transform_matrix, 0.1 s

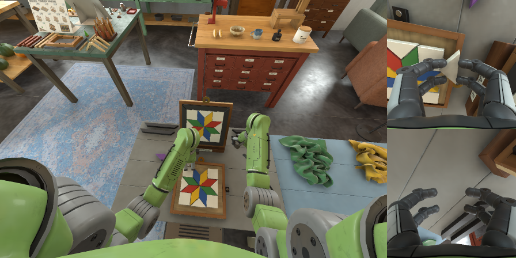R 489 -233 49, -1 1 -100, 75 66 0, 48, tips 19 -32 130, 18 32 130, -18 32 131, -18 -32 131. L 391 55 53, 1 1 -100, 99 15 1, 18, tips 19 18 131, 18 -16 131, -18 -16 130, -18 17 131. Base. Camera 103 6 802, 55 5 -83, 9 -100 0
right matrix: -0.664 0.748 -0.007 0.489 0.748 0.664 0.006 -0.233 0.009 -0.001 -1.000 0.049; gripper: 0.048; thumb: 0.019 -0.032 0.130; index: 0.018 0.032 0.130; middle: -0.018 0.032 0.131; ring: -0.018 -0.032 0.131
left matrix: -0.147 0.989 0.005 0.391 0.989 0.147 0.010 0.055 0.009 0.007 -1.000 0.053; gripper: 0.018; thumb: 0.019 0.018 0.131; index: 0.018 -0.016 0.131; middle: -0.018 -0.016 0.130; ring: -0.018 0.017 0.131
base: 0.000 0.000 0.000

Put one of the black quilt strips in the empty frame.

right matrix: -0.344 0.939 0.003 0.538 0.939 0.344 -0.001 -0.252 -0.002 0.002 -1.000 0.049; thumb: 0.019 -0.032 0.131; middle: -0.018 0.031 0.131
left matrix: -0.069 0.998 -0.003 0.378 0.998 0.069 0.001 0.021 0.001 -0.003 -1.000 0.050; gripper: 0.003; thumb: 0.019 0.013 0.128; index: 0.018 -0.007 0.126; middle: -0.018 -0.008 0.127; ring: -0.018 0.007 0.126
